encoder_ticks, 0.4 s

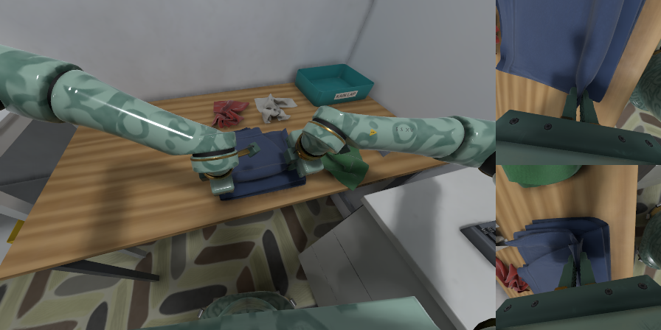R joints 92 48 -88 125 -149 97 128, 495 -165 845, 34 6 -94, -92 -19 -35, 9. L joints 120 14 -116 119 -131 85 4, 460 44 847, 35 5 -94, -92 -16 -35, 8. Torso joints 219. Base. Head -5 52. Camera 195 -7 1245, 61 -5 -79, -9 -100 0
3098,2589,1042,3469,356,3152,3506,9,3413,2208,723,3403,556,3010,2089,8,219,0,0,2048,1991,2640

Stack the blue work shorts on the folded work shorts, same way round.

3097,2594,1044,3472,365,3154,3504,6,3413,2208,726,3406,563,3013,2087,5,219,0,0,2048,1990,2640
